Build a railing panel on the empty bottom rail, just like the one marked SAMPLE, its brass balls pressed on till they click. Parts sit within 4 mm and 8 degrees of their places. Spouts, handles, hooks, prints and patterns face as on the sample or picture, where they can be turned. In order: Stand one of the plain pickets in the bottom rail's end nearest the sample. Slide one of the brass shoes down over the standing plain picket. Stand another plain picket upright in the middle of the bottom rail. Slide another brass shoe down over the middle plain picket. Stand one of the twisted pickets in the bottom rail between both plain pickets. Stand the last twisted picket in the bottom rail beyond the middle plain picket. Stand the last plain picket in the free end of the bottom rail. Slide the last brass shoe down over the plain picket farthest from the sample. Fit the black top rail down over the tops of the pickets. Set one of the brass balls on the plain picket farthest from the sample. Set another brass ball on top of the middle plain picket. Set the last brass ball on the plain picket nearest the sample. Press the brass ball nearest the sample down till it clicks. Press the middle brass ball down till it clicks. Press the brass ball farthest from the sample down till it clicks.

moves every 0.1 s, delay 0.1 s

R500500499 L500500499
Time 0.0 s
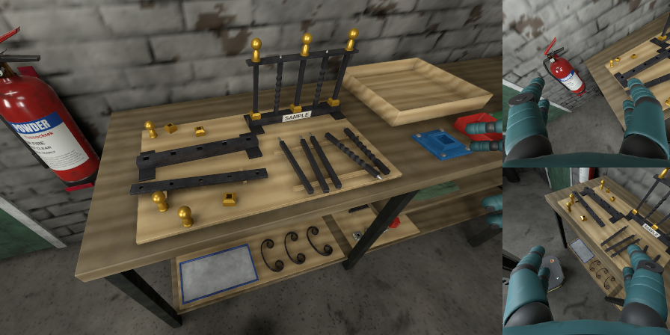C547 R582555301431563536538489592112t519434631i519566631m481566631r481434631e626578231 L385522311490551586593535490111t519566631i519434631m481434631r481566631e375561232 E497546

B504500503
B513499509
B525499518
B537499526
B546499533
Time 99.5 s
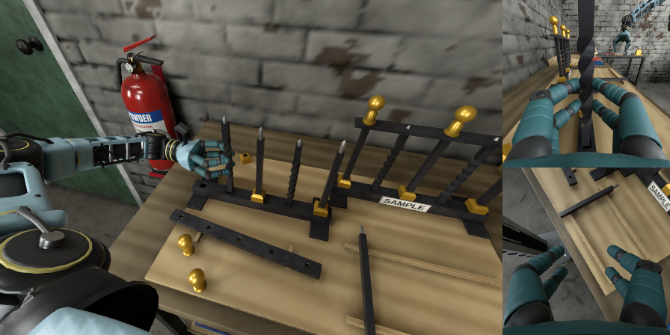C544 R604590253460582541572500570059t518462631i519537631m481538631r481462631e592502176 L488598357594500465465500406010t519513631i519486631m481486630r481513630e409563314 E534544

L501499500500515500500
L501501500500510500500
L501502499500506500500
L500502498
L500501498
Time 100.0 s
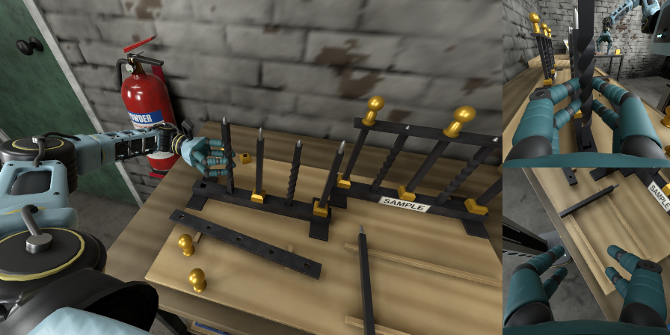C544 R604590253460582541572500570059t518462631i519537631m481538631r481462631e592502176 L488599357587500450450500413010t519513631i519486631m481486630r481513630e415567319 E534544

hold
hold
hold
L500500499500498500500
L499498499500496500500
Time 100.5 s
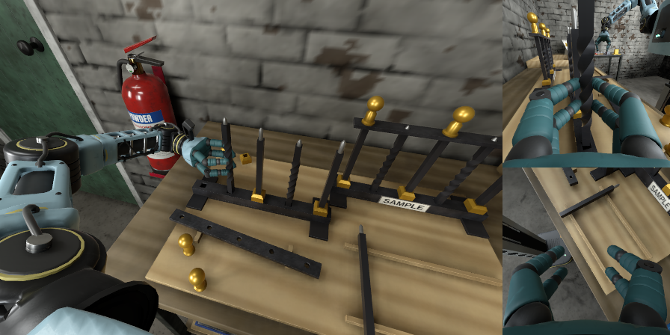C544 R605590253460582541572500570059t518462631i519537631m481538631r481462631e592502177 L488599357586500450450500414010t519513631i519486631m481486630r481513630e415567320 E534544

L499496498500492500500
L499493498500488500500
L499490497500486500500
L499489497501486500500
L499491497501488500500
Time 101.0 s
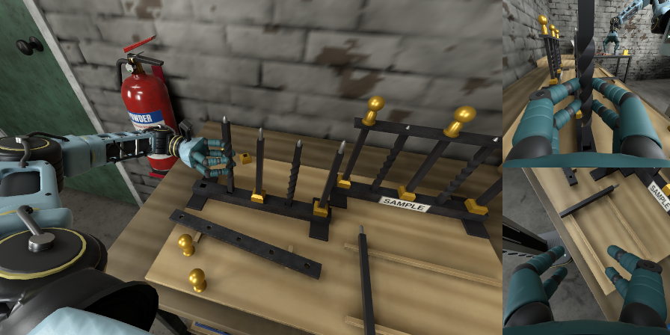C544 R604590253460582541572500570059t518462631i519537631m481538631r481462631e592502176 L488597357592500460460500408010t519513631i519486631m481486630r481513630e410564315 E534544

L499493498500491500500
L500495498500494500500
hold
hold
hold
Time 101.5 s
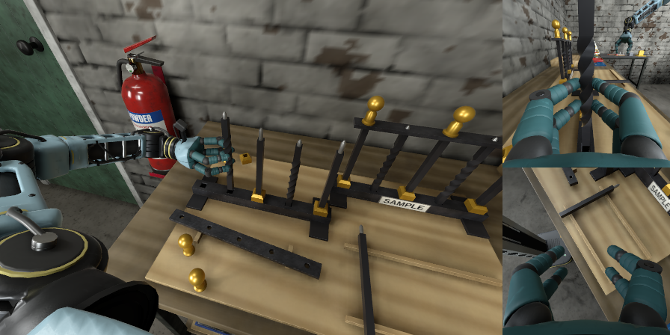C544 R605590253460582541572500570059t518462631i519537631m481538631r481462631e592502176 L488595357596500472472501404010t519513631i519486631m481486630r481513630e405560311 E534544

hold
L498502499
L497506500500501500500
L497508500
L498508500
L499507499
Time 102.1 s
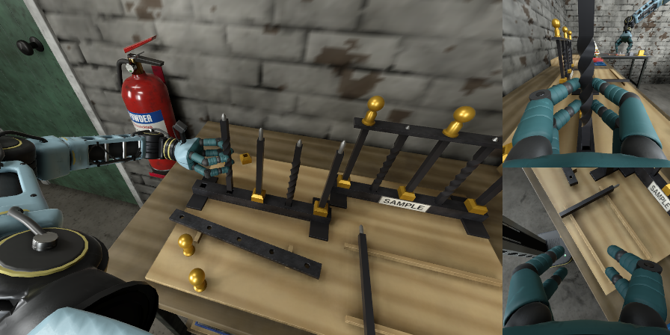C544 R605590253460582541572500570059t518462631i519537631m481538631r481462631e592502176 L488597357596500471471501404010t519513631i519486631m481486630r481513630e406561312 E534544

L500506499
L500504498
hold
hold
hold
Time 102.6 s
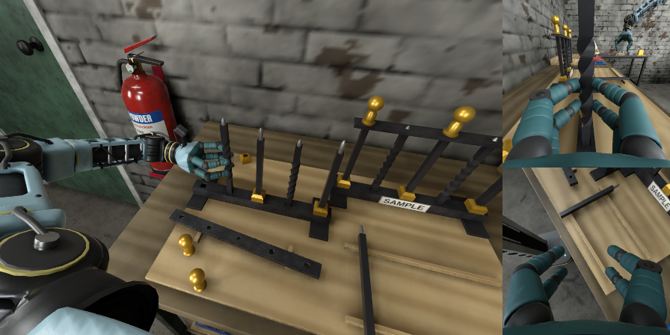C544 R604590253460582541572500570059t518462631i519537631m481538631r481462631e592502176 L487600357596500471471501404010t519513631i519486631m481486630r481513630e407562312 E534544

hold
L500504499t500479489i500534478m500532480r500468480
L500510499t500481491i500531481m500529483r500471483
L500514499t500483492i500529483m500527485r500473485
L500514498t500484493i500528485m500525486r500475486
L500510498i500526486m500524487r500476487
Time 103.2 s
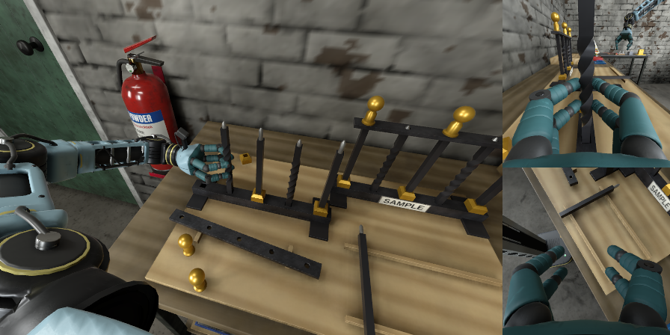C544 R604590253460582541572500570059t518462631i519537631m481538631r481462631e592502176 L487602357596500471471501404011t519513631i519486631m481486630r481514630e407563313 E534544

Lt500485494i500525487m500523488r500476488
Lm500523489r500477488
Lt500486494i500524488m500522489r500477489
Lr500478489
hold
L500499499t500493497i500512495m500511495r500488495
Lt500499500i500499500m500499500r500499500
L500500499t500502500i500498500m500498500r500502500
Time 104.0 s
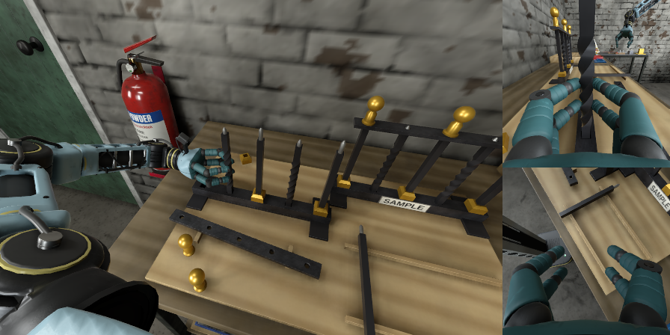C544 R604590253460582541572500570059t518462631i519537631m481538631r481462631e592502176 L487605357596500471471501404012t518514631i519486631m481486630r481514631e408564314 E534544

Lt500504500i500496500m500496500r500504500
Lt500511500i500491500m500490500r500511500
Lt500514500i500488500m500487501r500513500
L495499500t500510500i500491500m500491501r500510500
L487498503t500504500r500505500
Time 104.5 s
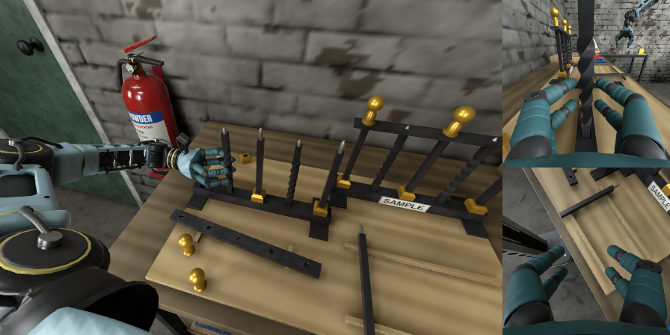C544 R605590253460582541572500570059t518462631i519537631m481538631r481462631e592502177 L487605357596500471471501404035t518526631i519475631m481475631r481525631e408564314 E534544

L479497505503501499500m500499500
L474497505509503499500
L473497502519507498500
L474496496530511497500
L476496486539516496500
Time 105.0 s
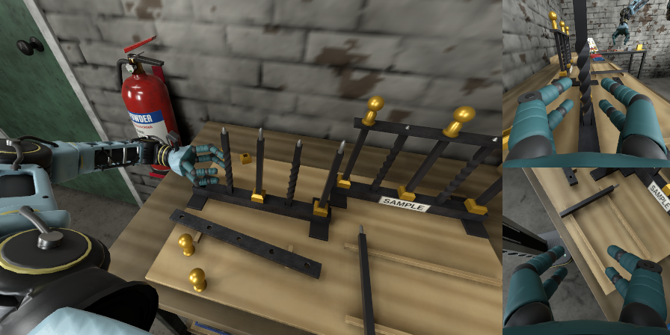C544 R605590253460582541572500570059t518462631i519537631m481538631r481462631e592502176 L480605359595502469469509406039t518528631i519472631m481472631r481528631e408564314 E534544

L480496476544519495500
L485496467546522495500
L491496458545524495500
L497496452544526495500
L504496447543527495500
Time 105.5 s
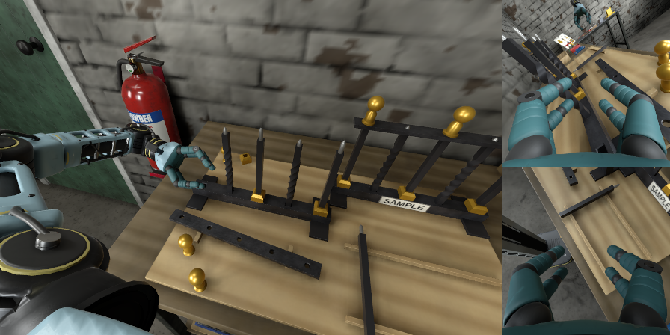C544 R605590253460582541572500570059t518462631i519537631m481538631r481462631e592502176 L472604348584522450449564443039t518528631i519472631m481472631r481528631e403557309 E534544

L511496445542529495500
L518497443540530495500
L525497443538532495500e490490485
L531498443536534496500e495497492
L537499445535536496500
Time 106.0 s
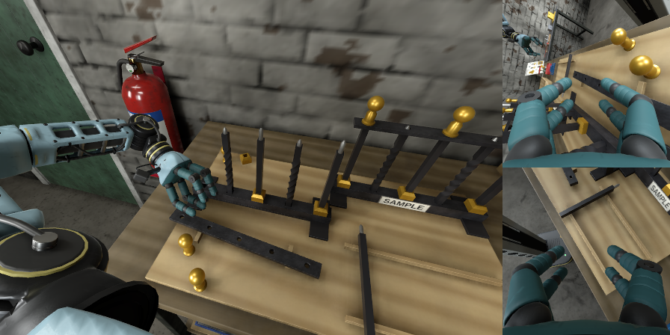C544 R605590253460582541572500570059t518462631i519537631m481538631r481462631e592502177 L477603326563550440444582509039t518528631i519472631m481472631r481528631e398551302 E534544

L543499447533537496500
L549500451531538495500
L553501455529540495500
L558502459527541494500
L562502464526542494500e571530559
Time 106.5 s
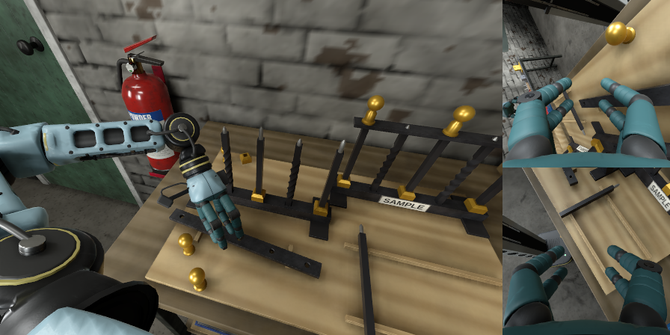C544 R605590253460582541572500570059t518462631i519537631m481538631r481462631e592502177 L495604306533574442471567568039t518528631i519472631m481472631r481528631e407558314 E534544

L565503469524543494500e588528557
L568504473523544495500
L569506477521546495500
L570507482520547494500
L570508487518548494500
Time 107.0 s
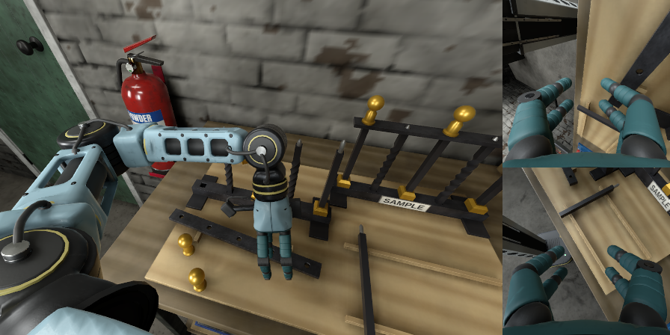C544 R604590253460582541572500570059t518462631i519537631m481538631r481462631e592502176 L518606296509588454520543588039t518528631i519472631m481472631r481528631e438566331 E534544

L569510491517549493500
L566512495515550493500
L562514499514552493500
L557515502513552492500
L550517505512553491500
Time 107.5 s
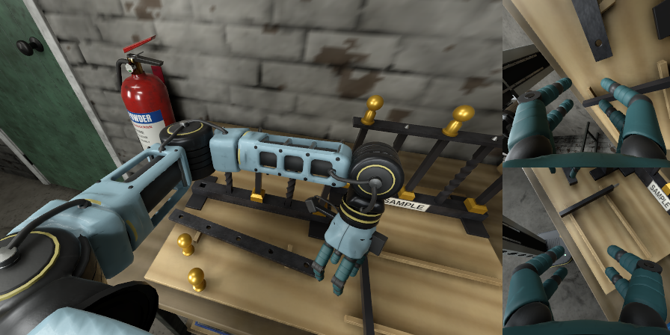C544 R604590253460582541572500570059t518462631i519537631m481538631r481462631e591502176 L546611293492597476577522559039t518528631i519472631m481472631r481528631e477566330 E534544

L541518506511552490500
L531519506510551489500
L521518505508545489500
L511515504506536491500
L504511503504525494500
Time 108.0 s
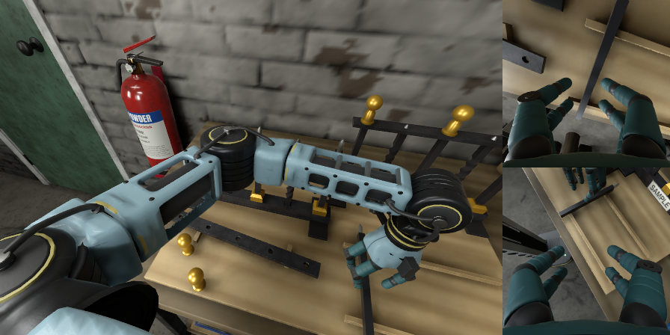C544 R604590253460582541572500570059t518462631i519537631m481538631r481462631e591502177 L563618295496600497599504489039t518528631i519472631m481472631r481528631e493564323 E534544

hold
L499503501501506498500
hold
hold
hold
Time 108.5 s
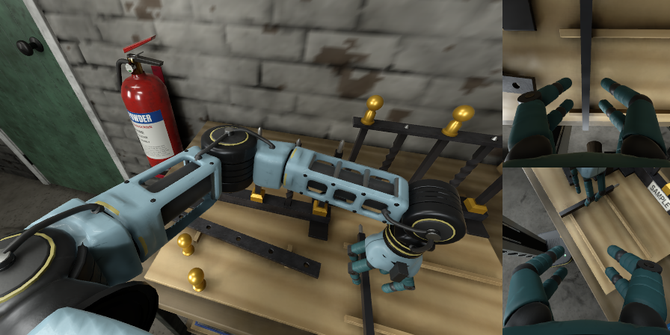C544 R604590253460582541572500570059t518462631i519537631m481538631r481462631e591502176 L564621296500600500596500472039t518528631i519472631m481472631r481528631e493565323 E534544

hold
hold
L497500500
hold
L497500500
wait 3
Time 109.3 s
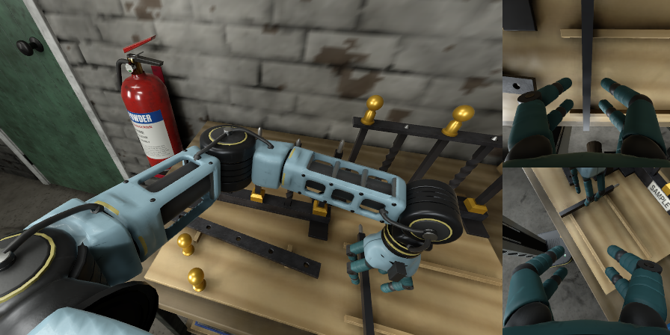C544 R604590253460582541572500570059t518462631i519537631m481538631r481462631e591502176 L564621296500600500596500473039t518528631i519472631m481472631r481528631e492565323 E534544

L498507500t500495500i500505500m500505500r500495500
L499515499
L499520499t500494500i500505500m500505500r500495500
L499519499t500494500i500505500m500505500r500495500
L499513500t500494500i500505500m500505500r500495500
L498507500t500494500i500505500m500505500r500495500
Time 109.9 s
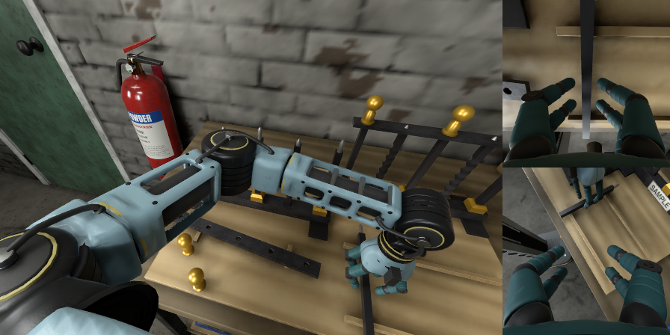C544 R604590253460582541572500570059t518462631i519537631m481538631r481462631e591502176 L564626296500600500596500473028t518521631i519477631m481478631r481523631e492567322 E534544

Lt500494500i500505500m500505500r500495500
Lt500494500i500505500m500505500r500495500
Lt500494500i500505500m500505500r500495500
Lt500500499i500505500m500505500r500495500
Li500501500m500505500r500495500
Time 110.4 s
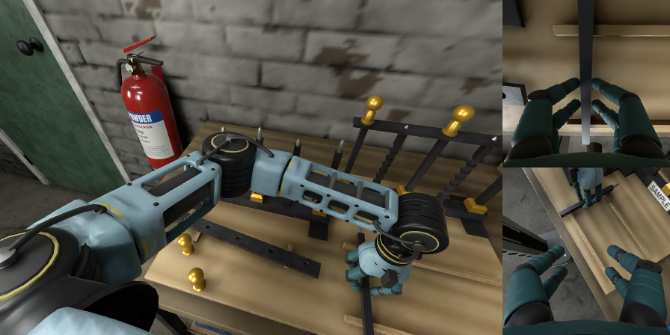C544 R604590253460582541572500570059t518462631i519537631m481538631r481462631e591502176 L564628296500600500596500473012t518513632i519484631m481484631r481516631e492568322 E534544

Lm500500499r500495500
Lt500488496i500515494m500515494r500486494
Lt500478491i500529484m500528484r500472484
Lt500473485i500538474m500538474r500463473
Lm500538474r500464474
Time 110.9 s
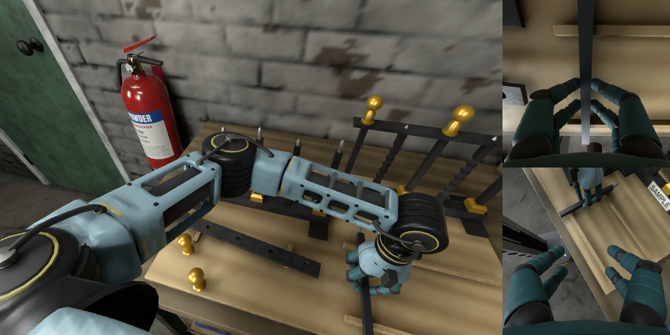C544 R604590253460582541572500570059t518462631i519537631m481538631r481462631e591502176 L564628296500600500596500473008t518511630i519486631m481487631r481511631e492568322 E534544

L498494499r500465475
L498487499t500476486
L497476500
L493465501
L488456503498491500500
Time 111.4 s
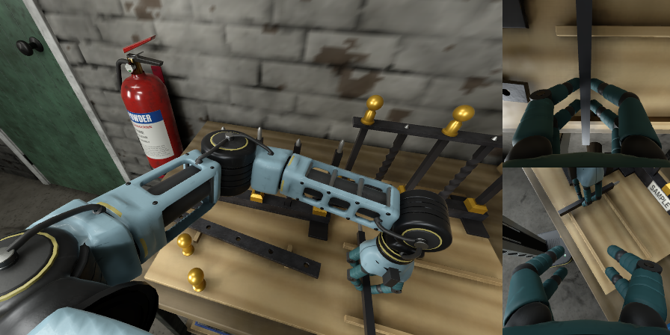C544 R604590253460582541572500570059t518462631i519537631m481538631r481462631e591502176 L564625296500600500596500472007t518510630i519487631m481487631r481511630e492567323 E534544

L484449504495476500500
L479446506492461500500
L476444508490451500500
L473443510488447500500
L470440511486446499500
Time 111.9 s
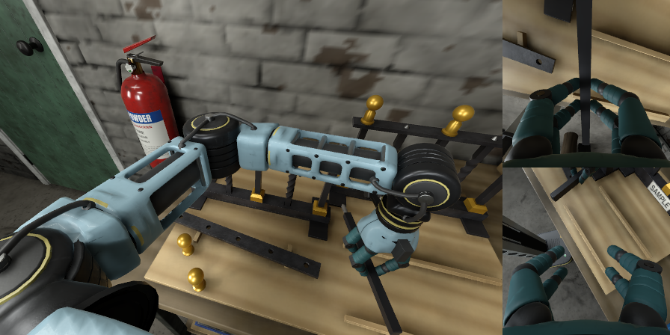C544 R604590253460582541572500570059t518462631i519537631m481538631r481462631e591502176 L557604298502600492599499514007t518510630i519487631m481487631r481511630e483559329 E534544

L467439512485447498500
L464438514483448497500
L461438516481450496500
L458440518479451495500
L456442520478453495500
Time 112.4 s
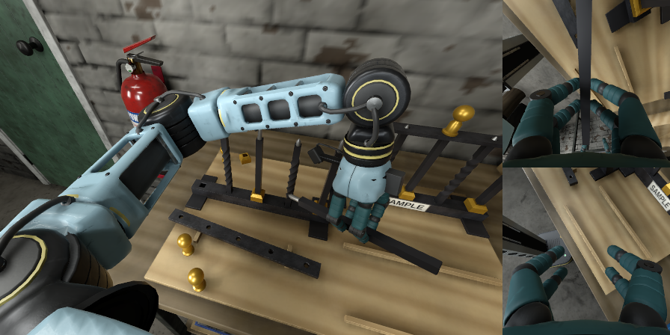C544 R604590253460582541572500570059t518462631i519537631m481538631r481462631e591502176 L544579303519595476564506576007t518510630i519487631m481487631r481511630e462554334 E534544

L454445522476454495500
L453448524474456494500
L452452525473458494500
L451457527471459493500
L450463529469461493500i500538474r500466476
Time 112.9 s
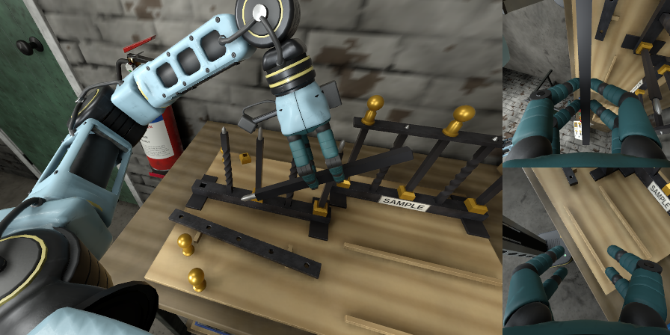C544 R604590253460582541572500570059t518462631i519537631m481538631r481462631e592502176 L527558312546582466510534594007t519510630i519487631m481487631r481511630e434553331 E534544

L449469531467463493500
L449476532465464494500
L448483534463466494500
L449490535462468494500
L449498537460470494500
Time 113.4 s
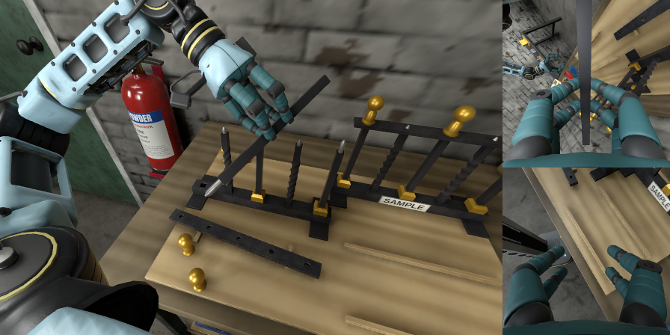C544 R604590253460582541572500570059t518462631i519537631m481538631r481462631e592502176 L509547324569561462475570567007t519510630i519487631m481487631r481511630e412553318 E534544

L450506537459472495500
L451514539457474496500
L452522539455476497500e482491470
L454532539453478498500e489495480
L456540538451480499500e495500491
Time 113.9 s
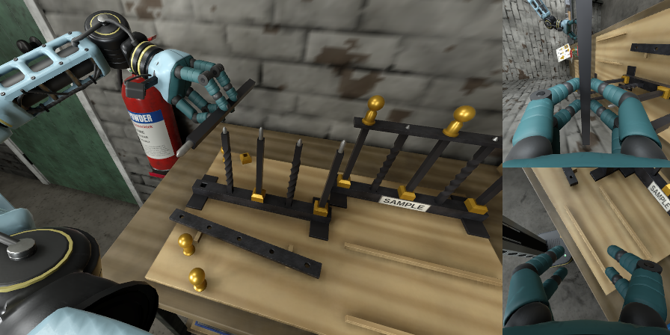C544 R605590253460582541572500570059t518462631i519537631m481538631r481462631e592502177 L488551342589531465466594497007t519510630i519487631m481487631r481511630e396548298 E534544

L459549537450482501500
L462555535448485502500
L467561531447488504500
L472565527445491505500
L479564522447494507500
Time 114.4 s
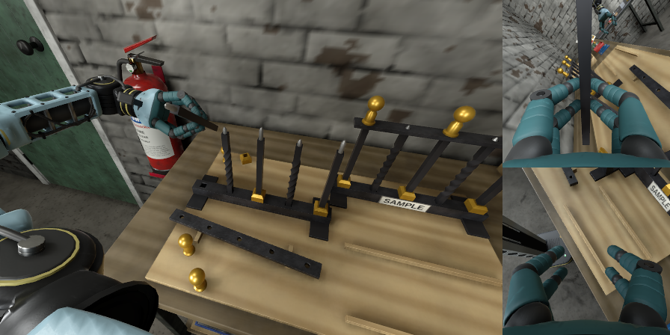C544 R605590253460582541572500570059t518462631i519537631m481538631r481462631e592502176 L472571357596509473474565429007t518510630i519487631m481487631r481511630e398551301 E534544

L485560516450497508500
L492550509457499508500
L497538503465501506500
L500524500476501505500
L501512498487501503500
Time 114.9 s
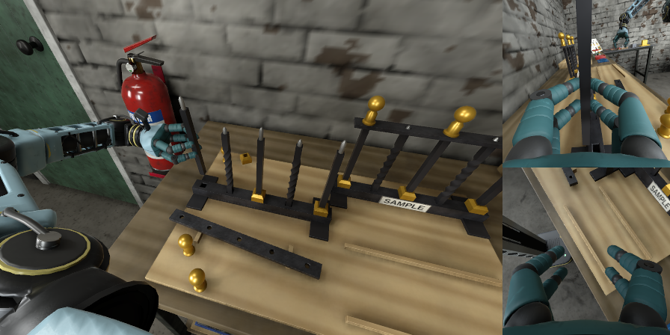C544 R605590253460582541572500570059t518462631i519537631m481538631r481462631e592502176 L466592363596501473473508404007t518510630i519487631m481487631r481511630e404559309 E534544

Li500538473r500466477
hold
hold
hold
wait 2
L502498497
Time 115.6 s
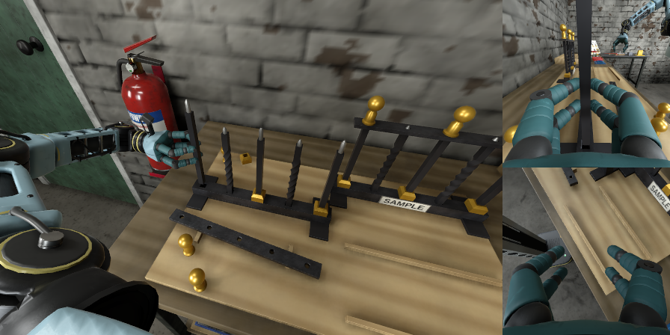C544 R605590253460582541572500570059t518462631i519537631m481538631r481462631e592502176 L466595363596501473473500404007t518510630i519487631m481487631r481511630e404560310 E534544

hold
L502498497
hold
hold
hold
L500502499501500499500t500477487i500536476m500535476r500469480
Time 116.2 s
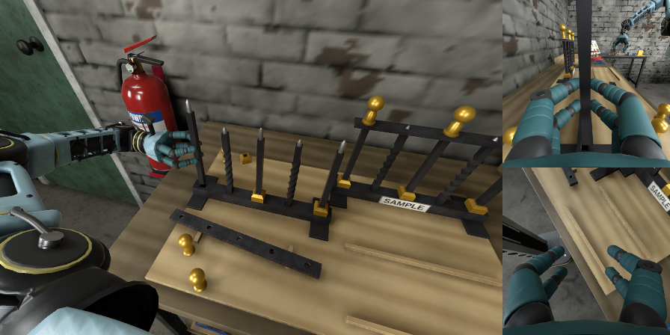C544 R605590253460582541572500570059t518462631i519537631m481538631r481462631e592502176 L467595363596501473473500404007t518510630i519487631m481487631r481511630e404559310 E534544

L499506499t500480490i500532480m500532480r500472484
L499509499501499499500t500482491i500530482m500529482r500475486
L499509498501499499500t500483492i500528484m500528484r500477488
L499508498t500484492i500527485m500526485r500479489
L500508498t500484493i500526486m500525486r500480490
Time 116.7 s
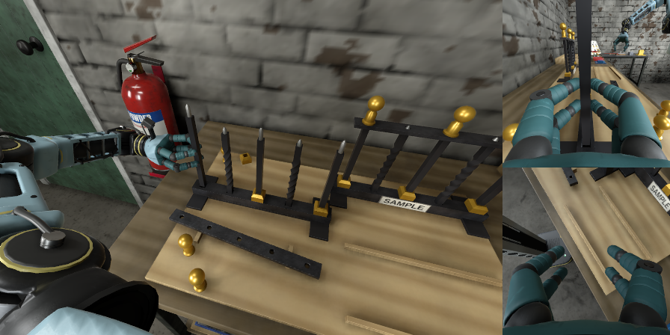C544 R605590253460582541572500570059t518462631i519537631m481538631r481462631e592502176 L467598363596500474474501404008t518511630i519486631m481487631r481512631e405561311 E534544

L500510498t500485493i500525487m500524487
L501512498i500524487
L500513499r500481491
L500512499
L500509498i500523488m500523488
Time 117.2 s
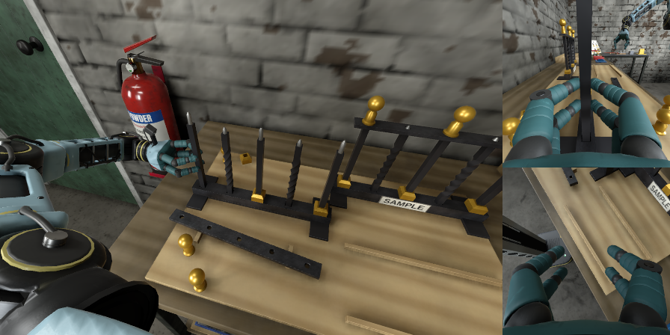C544 R605590253460582541572500570059t518462631i519537631m481538631r481462631e592502176 L467603363596500473474501404008t518511630i519486631m481487631r481512631e407563312 E534544

Lt500486493
hold
hold
Lt500489496i500518492m500517492r500486494
L501500499t500496499i500506498m500506498r500495498
Lt500501500i500499500m500499500r500501500
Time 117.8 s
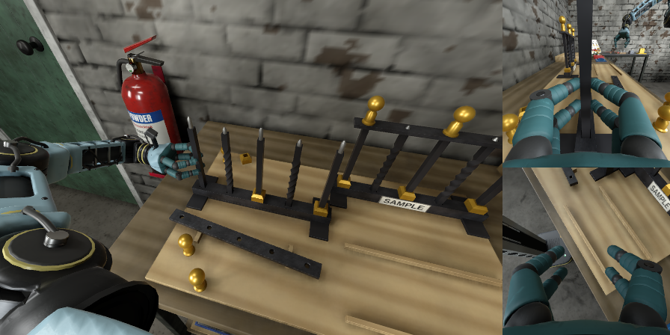C544 R605590253460582541572500570059t518462631i519537631m481538631r481462631e592502176 L467605363596500474474501404009t518512630i519486631m481487631r481512631e407564313 E534544

Lt500503500i500497500m500497500r500503500
Lt500505500i500495500m500495500r500505500
L499500499t500518500i500483499m500483499r500518499
L491498501t500523501i500478500m500477500r500524500
L481497503t500519500i500482500m500482500r500519500
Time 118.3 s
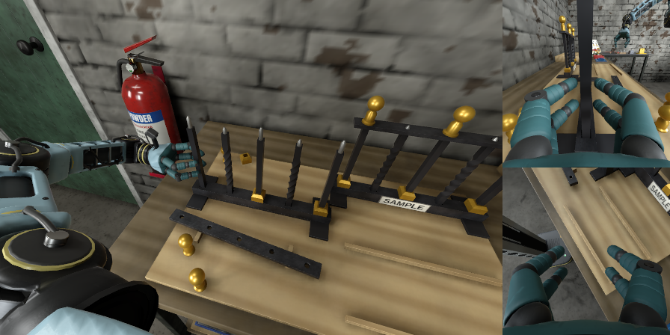C544 R605590253460582541572500570059t518462631i519537631m481538631r481462631e592502176 L466605363596500474474501404030t518523631i519476631m481477631r481522631e407564313 E534544

L470496505500499503500t500510500i500490500
L461495503500497506500
L451491491500494511500
L444486475499492516500
L445482458499490521500e463443449
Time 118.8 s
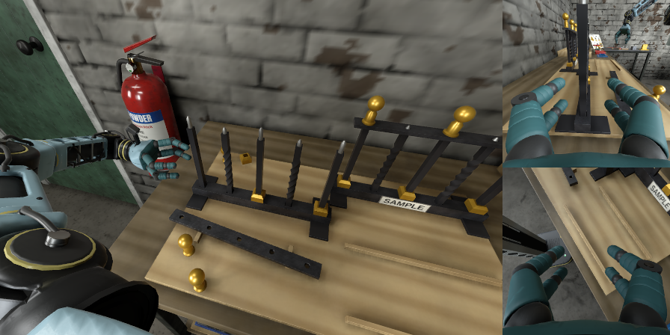C544 R605590253460582541572500570059t518462631i519537631m481538631r481462631e592502176 L450603362597510479479499402058t518537631i519463631m481463631r481537631e402558307 E534544

L452481448499489523500
L466484454499490521500
L480489466499492517500
L491494482499495511500
hold
